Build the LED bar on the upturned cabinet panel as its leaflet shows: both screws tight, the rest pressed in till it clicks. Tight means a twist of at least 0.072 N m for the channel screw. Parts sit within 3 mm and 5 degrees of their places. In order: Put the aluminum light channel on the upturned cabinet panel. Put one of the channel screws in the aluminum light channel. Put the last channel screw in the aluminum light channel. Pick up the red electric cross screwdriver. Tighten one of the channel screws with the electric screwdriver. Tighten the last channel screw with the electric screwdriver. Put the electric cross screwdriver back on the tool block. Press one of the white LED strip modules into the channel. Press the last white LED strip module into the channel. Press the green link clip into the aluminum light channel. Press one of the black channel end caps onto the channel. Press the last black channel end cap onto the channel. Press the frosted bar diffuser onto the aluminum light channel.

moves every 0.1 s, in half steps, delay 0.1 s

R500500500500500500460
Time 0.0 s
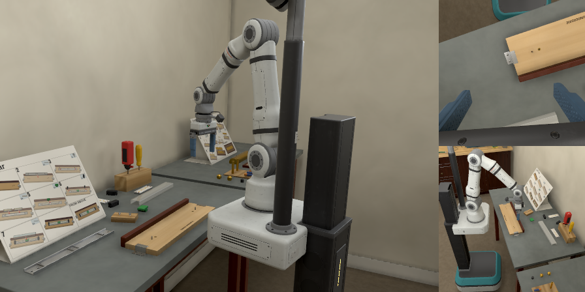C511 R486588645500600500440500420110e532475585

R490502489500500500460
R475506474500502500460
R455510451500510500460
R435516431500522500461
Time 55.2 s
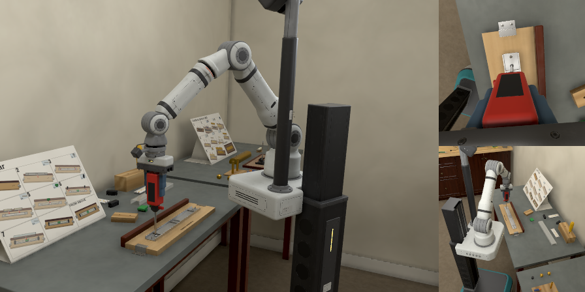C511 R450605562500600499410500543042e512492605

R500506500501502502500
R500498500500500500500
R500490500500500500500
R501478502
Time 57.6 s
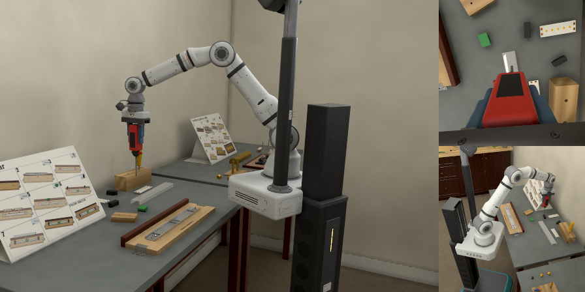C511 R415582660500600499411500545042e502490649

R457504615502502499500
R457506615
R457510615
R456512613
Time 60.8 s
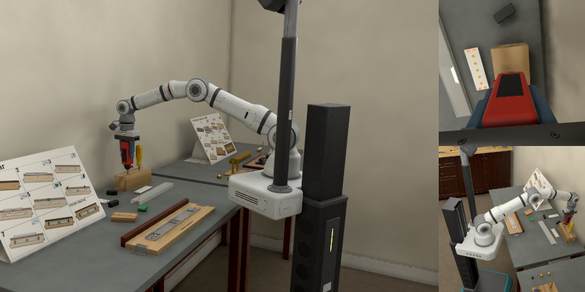C511 R396609706500600500411500546042e480526675

hold
R502496499498500501500
hold
R502498499498500501524
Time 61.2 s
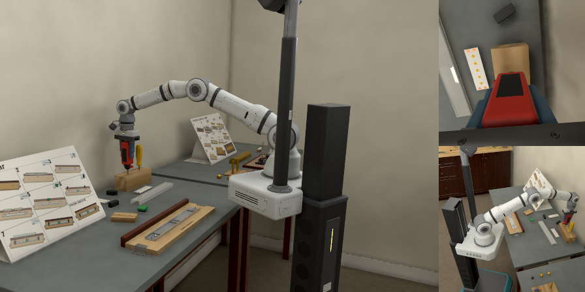C511 R396609706500600500411500546042e480526675

hold
hold
hold
R500502500
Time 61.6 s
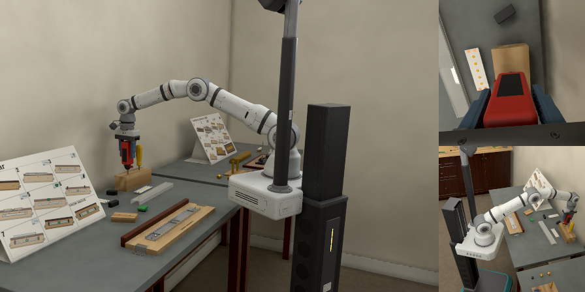C511 R396609706500600500411500546059e480526675

hold
R500496500
R500478500
R502456499
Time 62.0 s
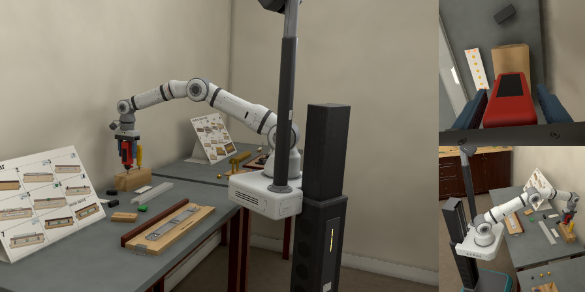C511 R396609706500600500411500546066e480526675

R502440499
R502432499
R504438498500498500500
R509452496500490500486
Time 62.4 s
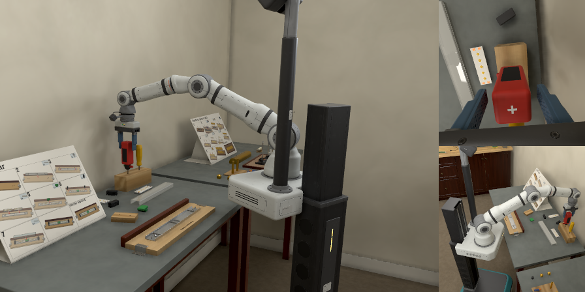C511 R396597706499600500411500546066e482522674

R516482492500460500500
R524514489500428500500
R524532491500414500500
R526538490500410500500
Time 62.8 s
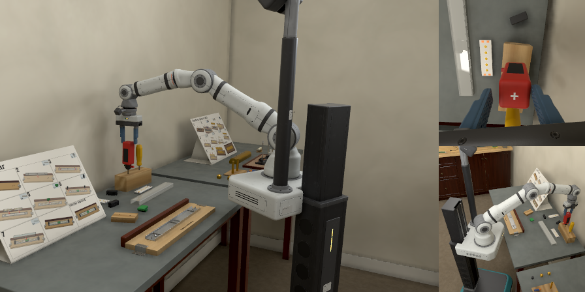C511 R399593704499600500402499519052e485516673

R524540491500410500500
R524542491501410497500
R523538492502410499500
R523538492500408500500
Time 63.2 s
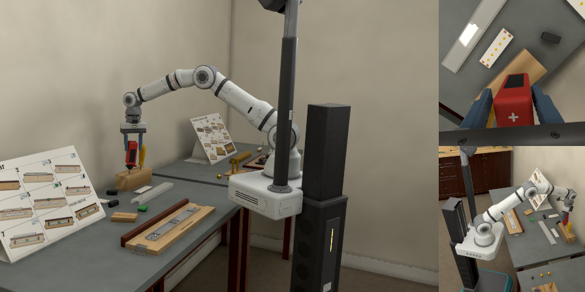C511 R404601702499600500411499455052e487513672

R523540492499410498500
R521538492500410500500
R520538491500410500500
R518536492500410500500
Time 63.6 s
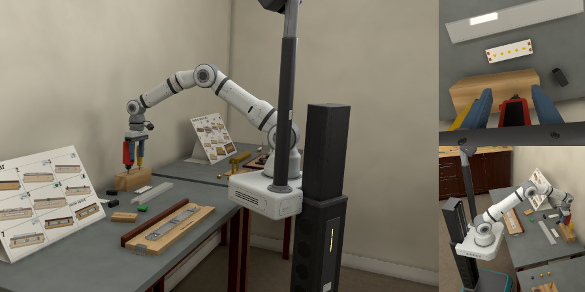C511 R408609700500600500458499409052e488511672

R516538492500408500500
R518548492499408498500
R519564489500410496500
R521580484502408490500
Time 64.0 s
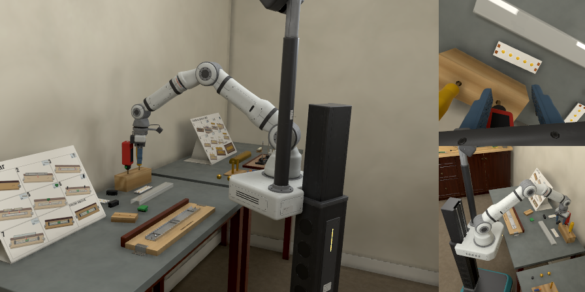C511 R411613700495600500523501403052e489509672

R524600480503406483500
R487508501498516496500
hold
hold
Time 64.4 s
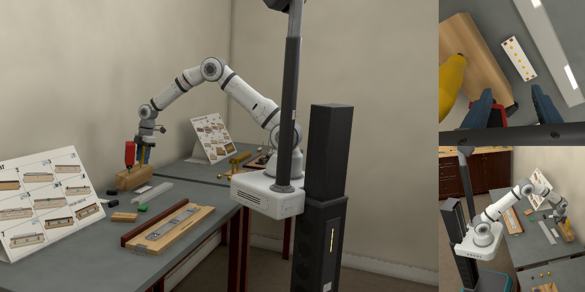C511 R413612699486599498557506418052e493505672

hold
hold
hold
R499502503
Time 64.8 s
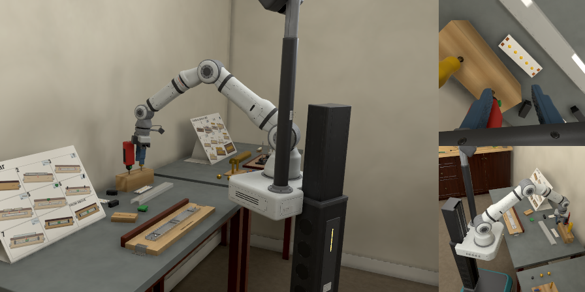C511 R411613700490600500547504412052e491507672

hold
hold
R508488503496500497500
R516476506494500496500
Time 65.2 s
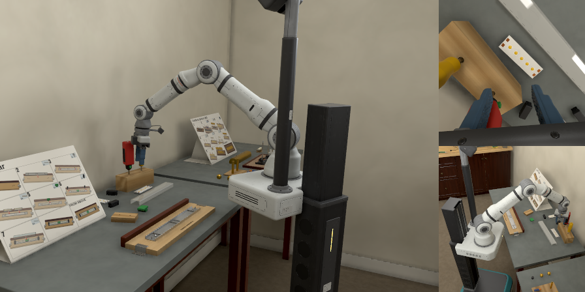C511 R411614700491600500547504412052e491508672

R517460508497500495500
R511448506503498492500
R505426502506498489500
R503412501507496486500
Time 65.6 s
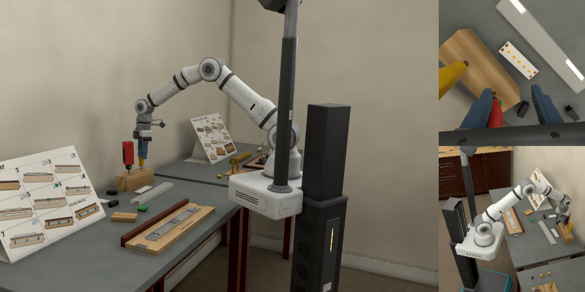C511 R414606701496600498547501412052e493505672

R495402503505488491500
R483408506503480496514
R465436525499476498500
R451466545499474498500
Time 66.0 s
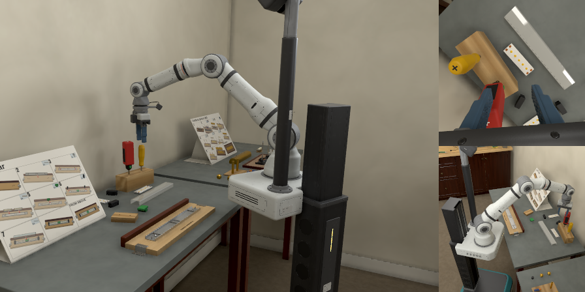C511 R413586702502600502555501416052e495501670

R452490549499478498500
R464494537500484500500
R483496517
R495498504501496502500
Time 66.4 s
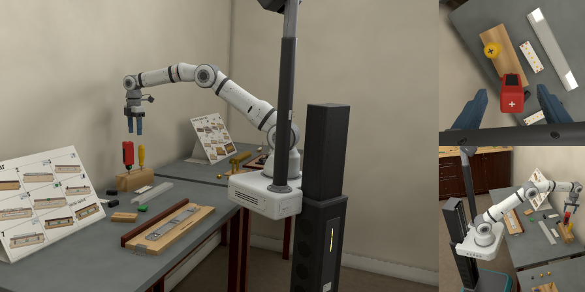C511 R404581711503600502567499426066e488513675

hold
R500500500500500500500
hold
hold
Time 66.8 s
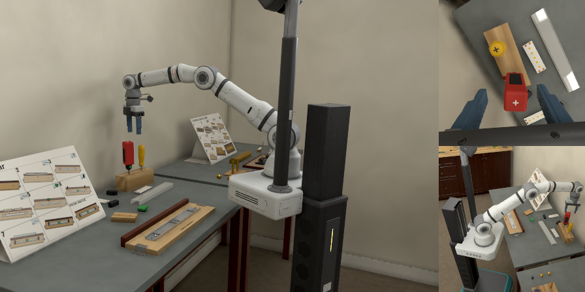C511 R403581711502600502568500427066e487514675

hold
hold
R500500500
R498500501
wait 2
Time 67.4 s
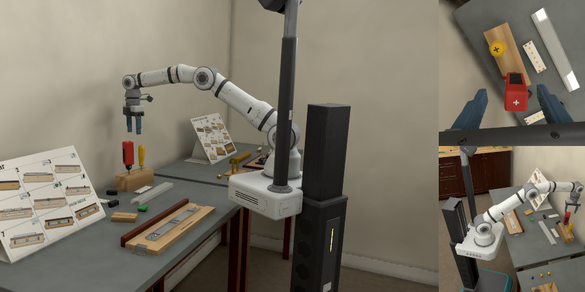C511 R403581712502600502568500427066e487514675

hold
R490512487499506503500
R479526474497514504500
R474538468497516504500
R476542472499514503500
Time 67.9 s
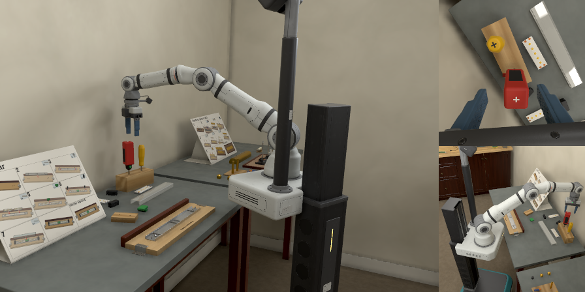C511 R401584709501600501565500424066e486516674

R488544484498510501500
R497548493
R500548500
R500546500
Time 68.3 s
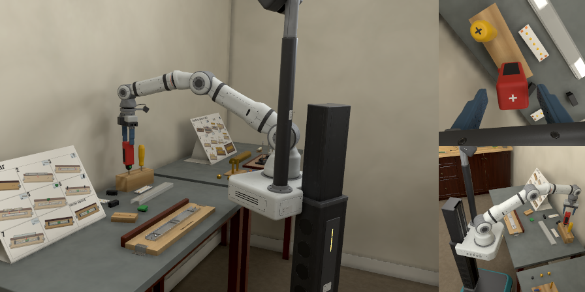C511 R397593705500600500559500419066e483520673

R500546500
R502548499
R502542499
R500534500
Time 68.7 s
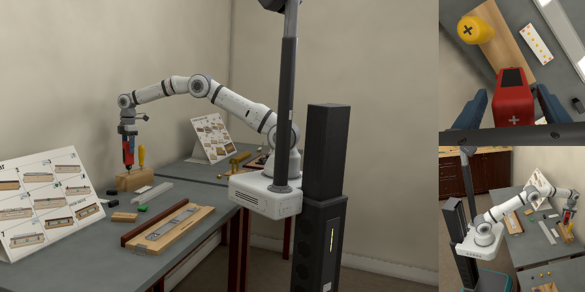C511 R397604705500600499559499419066e482522674

R500520500
hold
hold
R502498499500500500460
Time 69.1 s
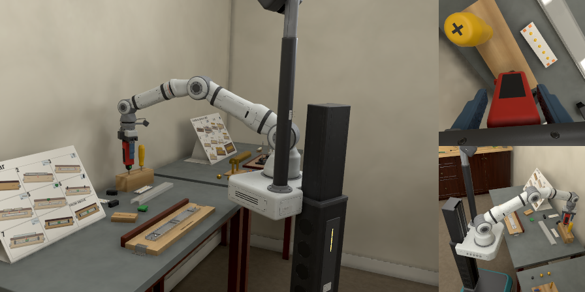C511 R397609705500600499559499419066e481524674

R500498500500500500460
R500498500500500500460
R500500500500500500460
R500500500500500500460
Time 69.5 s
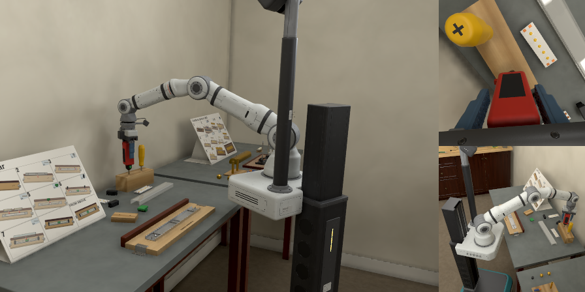C511 R397608705500600499559499419055e481524674

R500500500500500500460
R500500500501500502490
R500498500501500502490
R500500500500500500490
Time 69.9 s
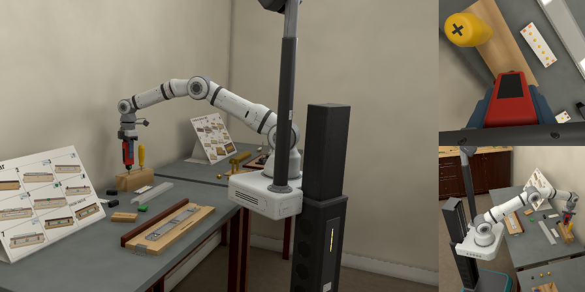C511 R397608705500600499559500419042e481524674

hold
hold
hold
hold
R503496501499518503500
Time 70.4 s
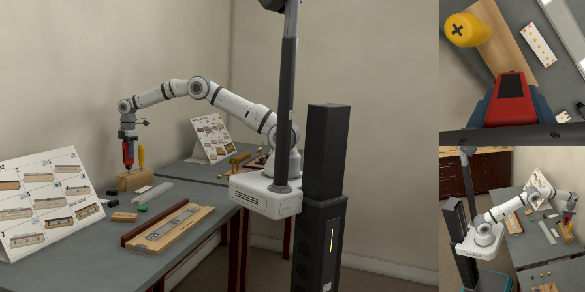C511 R397608705500600499559500419042e481524674

R505494502498538505500
R504492503498562505500
R503492501499580503500
R500496500500590500500
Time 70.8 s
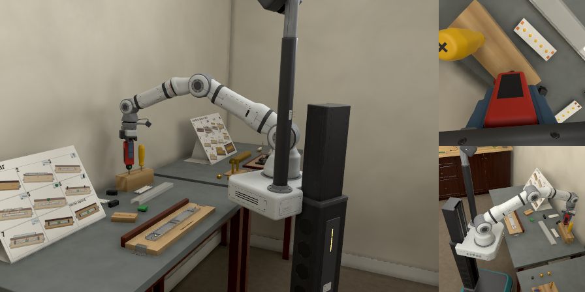C511 R398608706497600499536500407042e482521675

R500498500500590500500
R500498500502590499500
R500496500502592499500
R500496500503592501500
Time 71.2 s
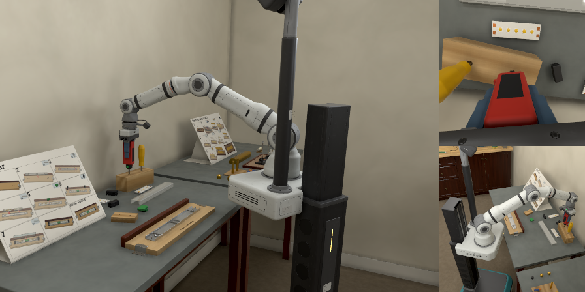C511 R398608705497600500471500404042e483521674

R500496500501592502500
R501496502501592502500
R498498501502590499500
R498498501502590499500
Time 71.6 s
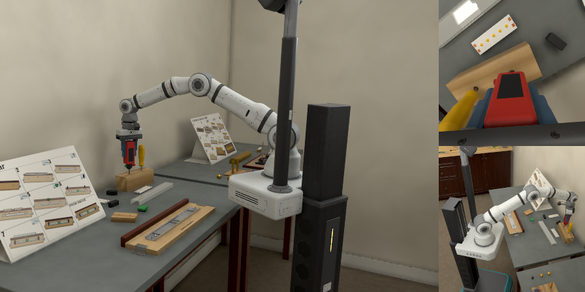C511 R398608705498600502417499444042e482521674

R501498502502592499500
R501496502503590501500
R499496503503584501500
R497498504502566499500
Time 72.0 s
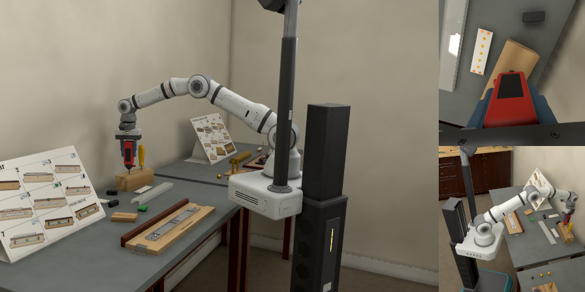C511 R398608705500600502400500507042e481523673

R495498504502546499500
R486500509503528501500
R477500513503516501500
R484502508
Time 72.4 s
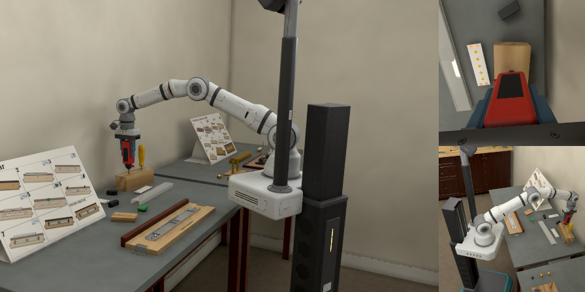C511 R396608706502600503410500543042e480526674

R493502503
hold
R500498500501500502500
hold
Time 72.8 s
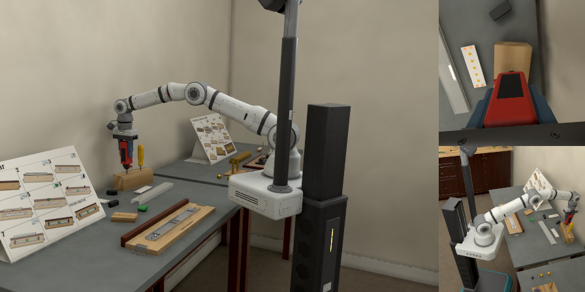C511 R394608707502600503411501546042e478530675

hold
R500498500501500502524
hold
hold
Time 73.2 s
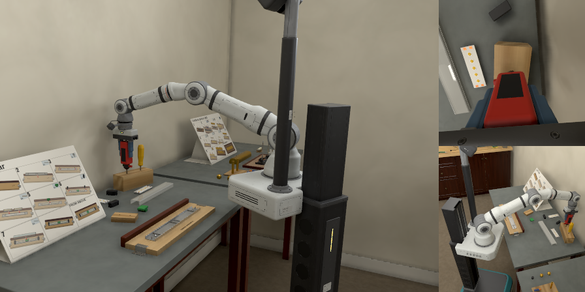C511 R394608707501600503411500546047e478530675

hold
hold
hold
R500488500
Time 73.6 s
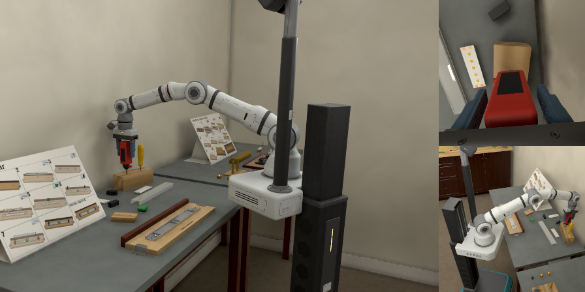C511 R394608707501600503411500546066e479529675

R500468500
R500448500
R502434499
R502428499
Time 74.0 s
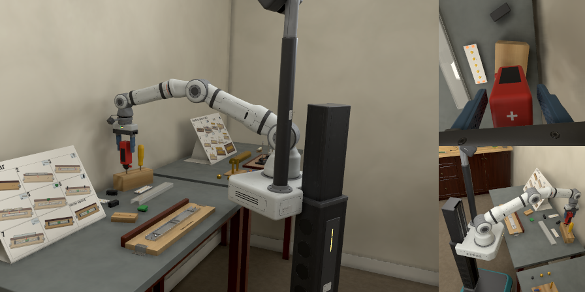C511 R394600707501600503411500546066e479527674

R500428500
R509434496499498498500
R524440489497496499500
R545460479498494501486
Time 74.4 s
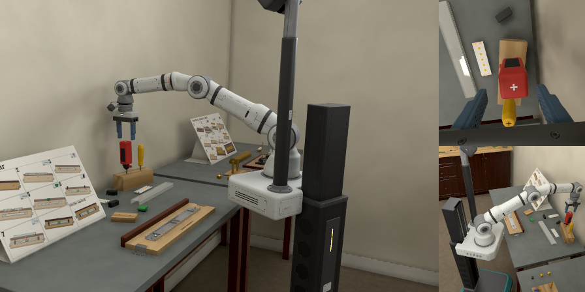C511 R395586707502600503411500545066e481523674

R571488469498492501500
R586516462496490502500
R581552464496488502500
R562584473498490501500
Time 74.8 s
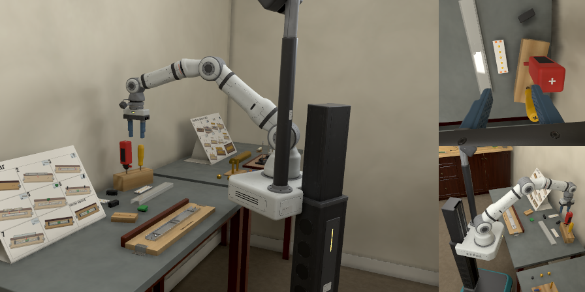C511 R410585700500600501408499539052e493504669

R533608485
R510620493
R502626499
R500622500
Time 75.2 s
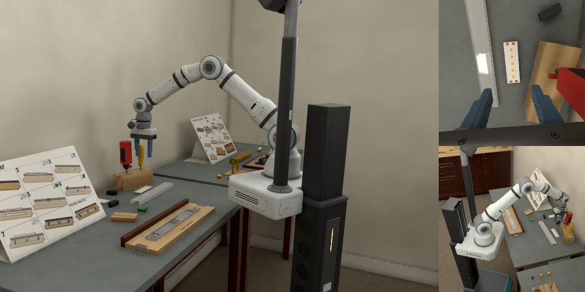C511 R416609697500600500407500536052e493503669

R502614499
R500600500
R500574500
R500544500
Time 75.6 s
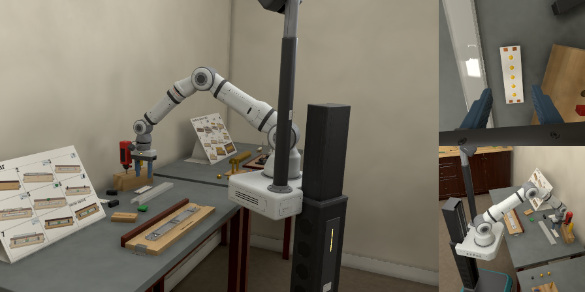C511 R416632697500600500407500536052e486515672

R500518500
hold
R500500500
hold
R501504497
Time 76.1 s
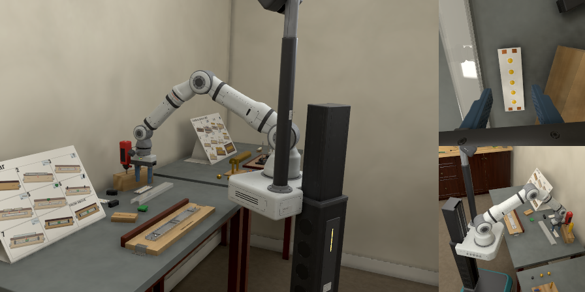C511 R416636697500600500407500536052e484518673

R499522498
R496538497
R497542499
R499536498
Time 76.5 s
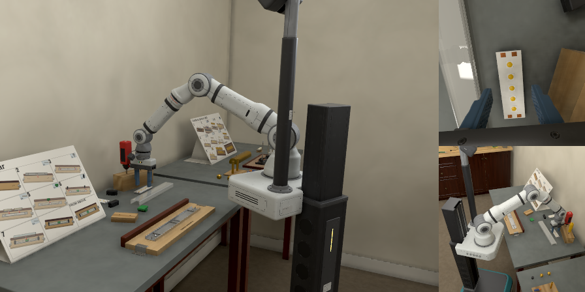C511 R415642697500600500407500536052e482521673

R502518499
hold
hold
R500500500499500498460
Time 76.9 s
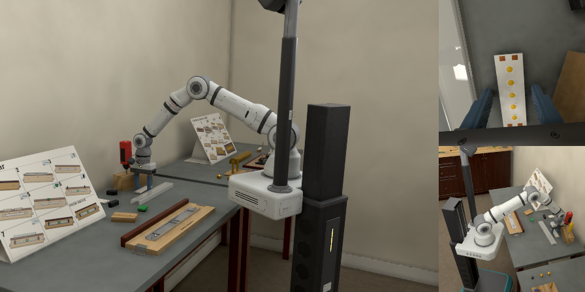C511 R416645697500600500407500536052e481524673

R500500500499500498460
R500500500500500500460
R500498500501500502460
R500498500500500500462
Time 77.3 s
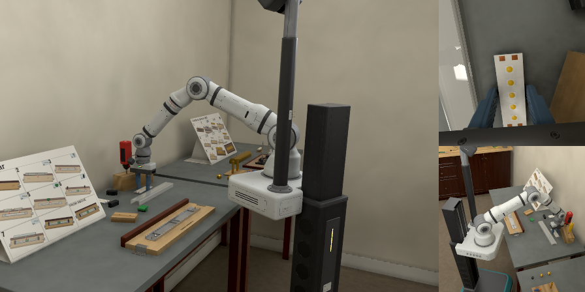C511 R416645697500600500407500536034e480524673

hold
hold
hold
R502476499
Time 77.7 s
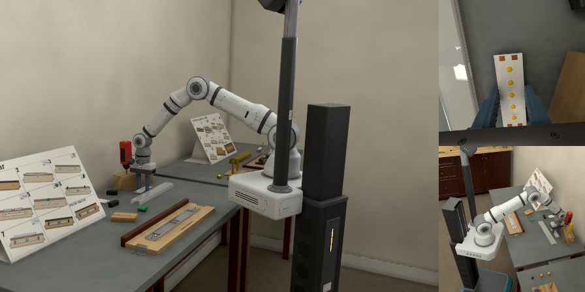C511 R415645697500600500407500536033e480524673

R503454492
R509436463
R516432431
R521440404
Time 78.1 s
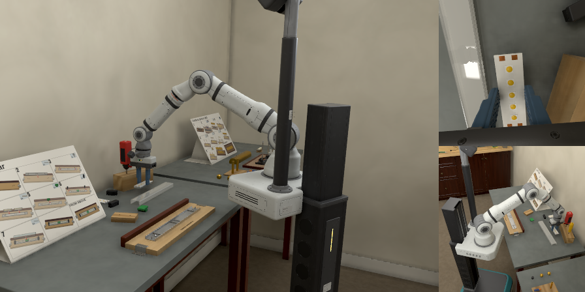C511 R417635692500600500407500536033e483518671

R525456389500502500500
R528472381
R527478379
R527484379
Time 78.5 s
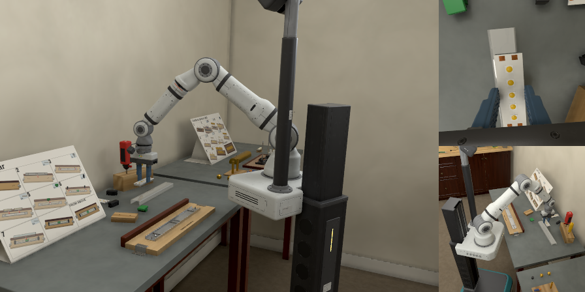C511 R422627668500600500407500537033e488505658

R527488379499502498500
R529490378
R529492378
R530496380
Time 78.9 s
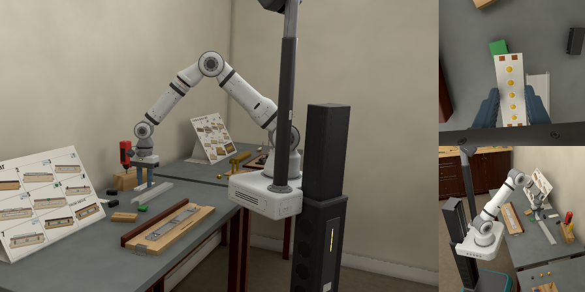C511 R427624642500600500407500538033e492500644

R527498379500502500500
R527500379
R527502379
R527506379
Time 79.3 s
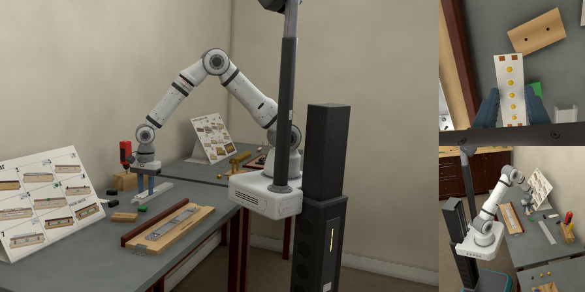C511 R433624616500600501408500539033e495498630

R527508379500502500500
R527510379
R526514382
R525520393
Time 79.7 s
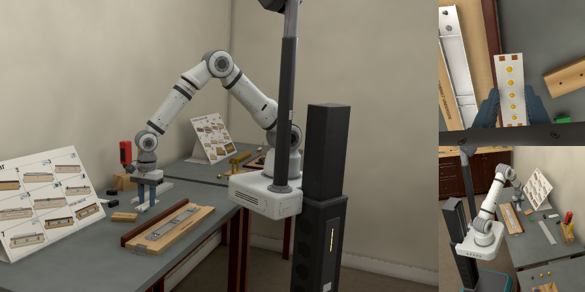C511 R439626589500600501408500540033e497499616

R519524409
R513524439
R507522468
R503514488498502501500
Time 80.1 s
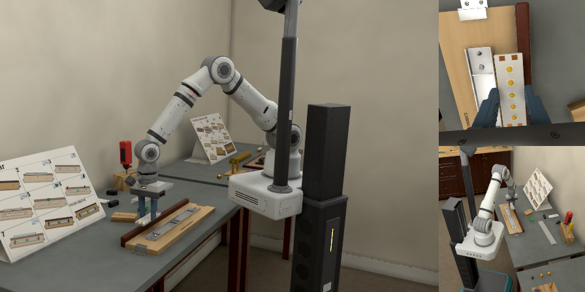C511 R443631573501600501408500540033e498504604

R501504497
hold
hold
hold
hold
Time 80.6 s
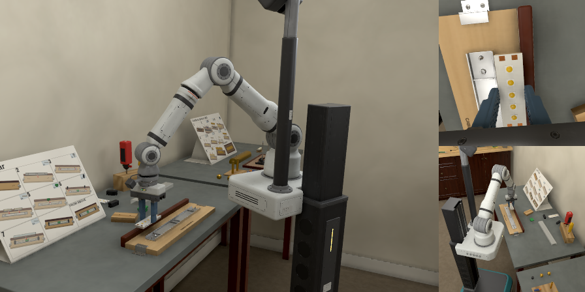C511 R443632572500600500409500540033e498506603

R517502508504500498500
R534506515505500497500
R547510520507498497500
R550510523509498496500
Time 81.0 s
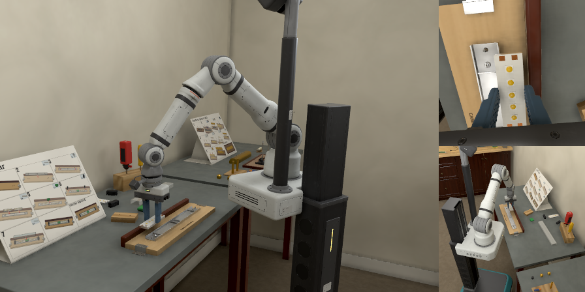C511 R447633574501600503408500540033e499504603

R548512522509500496500
R540514519507500497500
R525518510
R511518504
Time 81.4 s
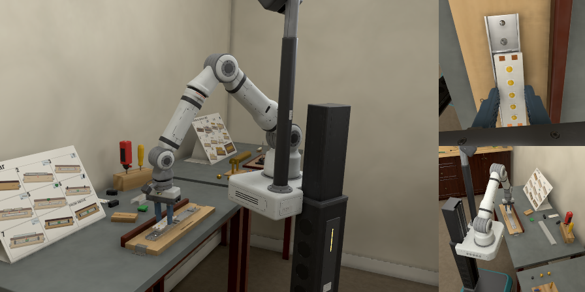C511 R457636578504600509408500540033e501503602

R501512497
R497506495
R498506496496500502500
R499510498491500504500
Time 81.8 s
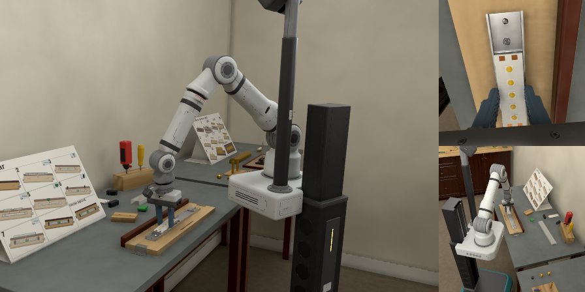C511 R457638577504600509408500539033e500504601

R500514500489500505500
R500520500489500505500
R500524500
R500524500
